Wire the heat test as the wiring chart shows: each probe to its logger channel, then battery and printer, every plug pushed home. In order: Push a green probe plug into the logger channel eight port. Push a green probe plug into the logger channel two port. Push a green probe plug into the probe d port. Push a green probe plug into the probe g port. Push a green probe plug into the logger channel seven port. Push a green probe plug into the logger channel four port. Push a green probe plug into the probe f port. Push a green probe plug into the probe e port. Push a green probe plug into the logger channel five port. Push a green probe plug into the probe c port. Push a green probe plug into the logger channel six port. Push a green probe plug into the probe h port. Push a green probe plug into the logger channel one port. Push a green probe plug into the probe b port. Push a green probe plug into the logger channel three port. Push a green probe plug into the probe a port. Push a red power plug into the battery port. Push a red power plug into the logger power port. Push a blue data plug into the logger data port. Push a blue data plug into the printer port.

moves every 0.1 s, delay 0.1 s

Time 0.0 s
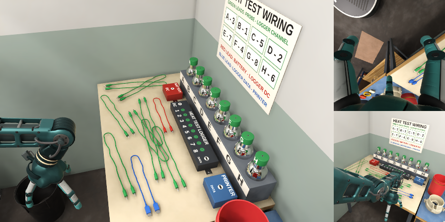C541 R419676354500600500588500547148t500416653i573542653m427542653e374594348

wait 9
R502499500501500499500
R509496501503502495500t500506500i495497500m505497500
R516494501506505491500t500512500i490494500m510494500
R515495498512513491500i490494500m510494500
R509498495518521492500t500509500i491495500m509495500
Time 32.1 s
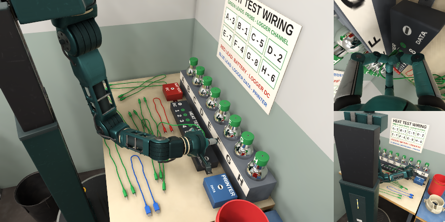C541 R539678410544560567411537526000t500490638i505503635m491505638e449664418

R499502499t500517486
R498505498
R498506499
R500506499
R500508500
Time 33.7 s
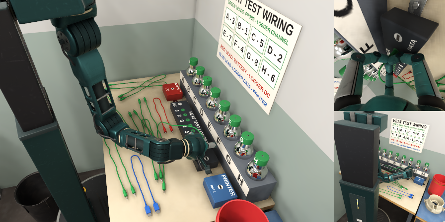C541 R539684409542566562409535524000t500490638i504503635m491505638e449664418

hold
R500508500
R500504500
R500502500499499502500
R500500500
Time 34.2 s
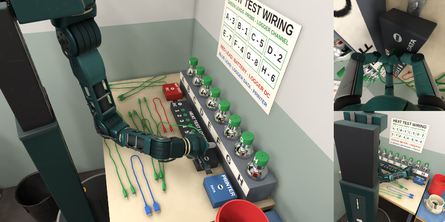C541 R539684409541568561409534523000t500490638i504503635m491505638e449664418

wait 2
Rt500521482i479488478m525486474
Rt500515487i486492485m518489481
Rt500502495i500500496m505497492
Rt500492499i510506501m495503498
Rt500491500i511507502m493504499
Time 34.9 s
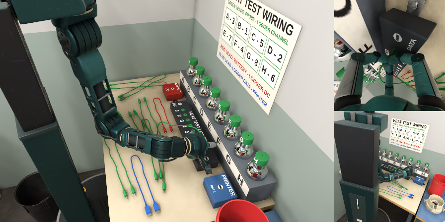C541 R539684409540568561408533522003t500489636i506503633m490506636e449664418

Rt500490500m492505500
Rt500496500m495503501
Rm498501501
Rt500501500i502501501
Rt500501500i503502501m501500500
R500500500
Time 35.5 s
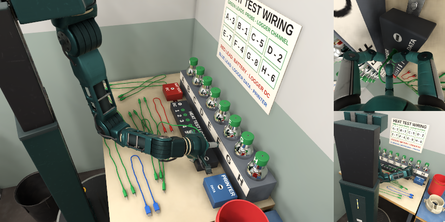C541 R539683409540568561408534522020t500481636i515509636m484509637e449664418

hold
R499499499
R496493496
R493485491i502501501
R490476485i500500501
R488468481500500500500i499499500
R486465478
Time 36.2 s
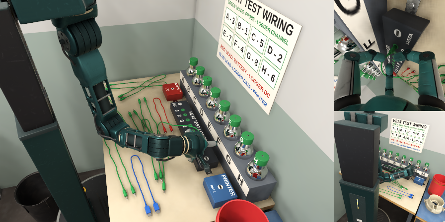C541 R535676404540568561409534523022t500481636i517510637m484509636e451664415

R488472482
R494487491
R499497498
hold
hold
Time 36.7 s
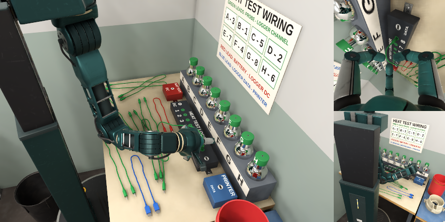C541 R532666398540568561409534523021t500481636i516509637m484509636e453663411

R500500500
R500497500
R500492500e500493500
R500487500e499486501
R500483500e499481501
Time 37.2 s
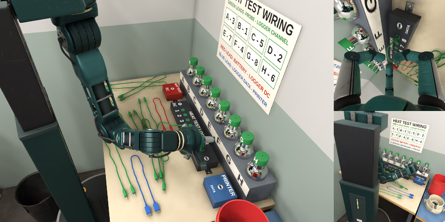C541 R532663398540568561409534522021t500481636i516509637m484509636e453660410

R500479500e500480500
R500474500e501479498
R500474500e501478499
R500476500e500478500
R500477500500500500500e500478500
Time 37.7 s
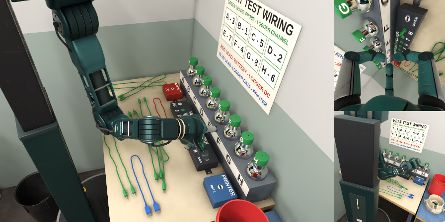C541 R532649398540568561409534522021t500481636i516509637m484509636e453648410

R500478500e500478500
R500478500e500479500
R500478500e500479500
R500478501e500479500
R500478501e500479500
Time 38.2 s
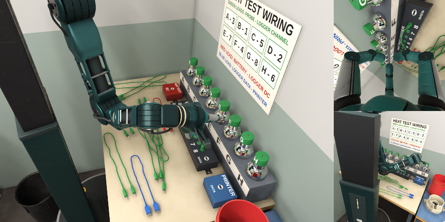C541 R532638398540568561409534522021t500481636i516509637m484509636e453635410

R500479500e500479500
R500479500e500479500
R500478500e500479500
R500478500e500478500
R500477500e500479500
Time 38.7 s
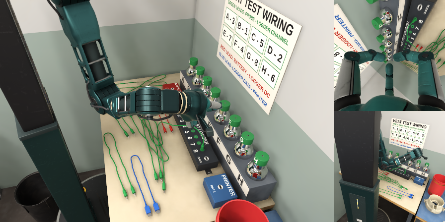C541 R532625398540568561409534522021t500481636i516509637m484509636e453624410

R500478500e500478500
R500478500e500479500
R500481500e499479501
R500484500e498480502
R500490500e498486502
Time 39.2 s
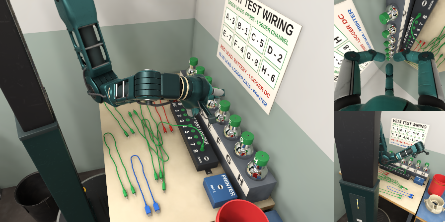C541 R532615398540568561409534522021t500481636i516509637m484509636e453612410

R500495500e499494501
hold
R500499500
hold
hold
R496504509497494498500
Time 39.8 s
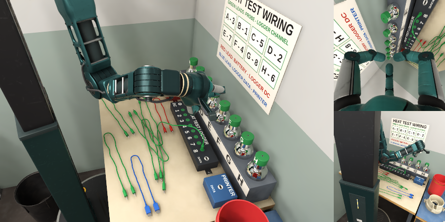C541 R531614398540568561409534521021t500481636i516509637m484509636e453610411

R492509517493488496500
R488514524491483495500
R486517528490479493500
R485519530488477491500
R484520531488475490500
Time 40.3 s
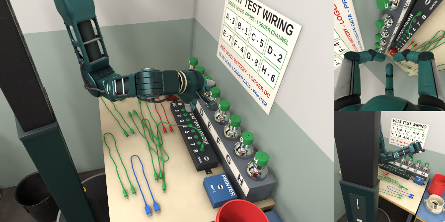C541 R525622411529575560412545486021t500481636i516509637m484509636e449612416

R484521531488475489500
R484521531489475488500
R484521532490475487500
R484521532490474486500
R484521532491475486500
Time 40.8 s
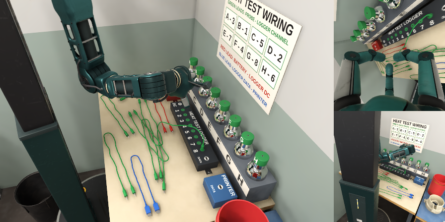C541 R516634428520581554442555439021t500481636i516509637m484509636e443613424

R484522532492475486500
R484522533493475485500
R484521533494475485500
R483520532494475485500
R483521532495475485500
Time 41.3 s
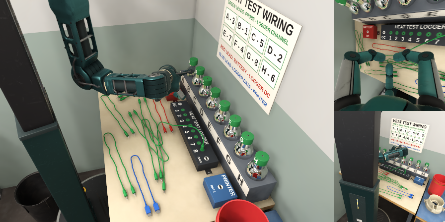C541 R507646445518583552493554416021t500481636i516509637m484509636e435614429

R483521532495475485500
R482520532496475485500
R482520531496474485500
R483521530496474485500
R484520529496474484500
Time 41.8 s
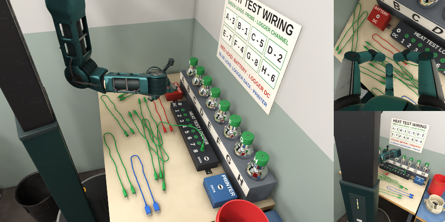C541 R497657463517583553547541422021t500481636i516509637m484509636e430613429

R484520528496473484500
R484520526497473484500
R485521525497472484500
R486521524497471484500
R487519523497471485500
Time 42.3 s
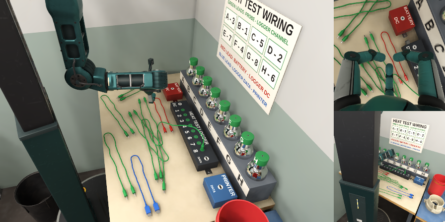C541 R488669477514582556589515456021t500481636i516509637m484509636e432613427

R488518521498470485500
R489519520498469485500
R490518519499468485500
R491517518499467486500
R492516518500467487500
